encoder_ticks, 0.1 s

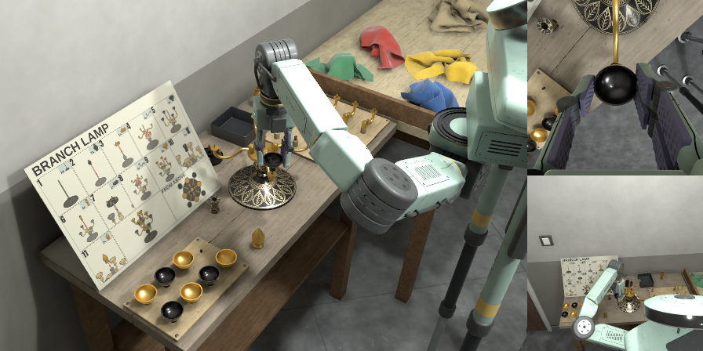R joints -68 111 68 117 61 97 12, 612 21 184, 1 -2 -100, -92 -40 0, 42. Torso joints 611. Base. Camera 405 1016 981, 17 -75 -64, -97 -24 2
1271,3310,2825,3374,2744,3156,2182,42,611,0,0,2048

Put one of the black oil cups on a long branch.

1272,3308,2829,3379,2748,3151,2180,33,611,0,0,2048
